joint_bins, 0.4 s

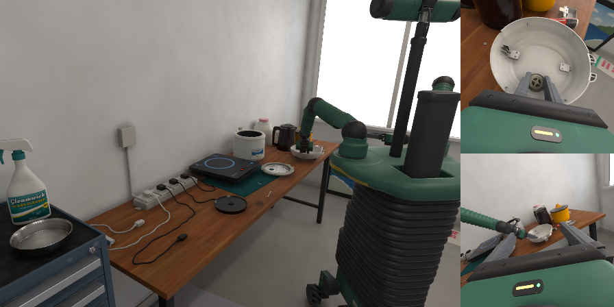R joints 39 47 15 143 117 79 -4, 489 -135 255, 80 60 -8, 58 -80 -16, 110. L joints 16 72 19 72 56 8 86, 735 166 43, 59 -27 -76, -41 -91 0, 32. Torso joints 643. Base. Camera -1209 893 748, 94 -10 -33, -10 -99 2

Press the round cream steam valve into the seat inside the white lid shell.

128 128 128 129 127 129 128 255 128 124 128 132 128 128 129 0 128 128 128 128
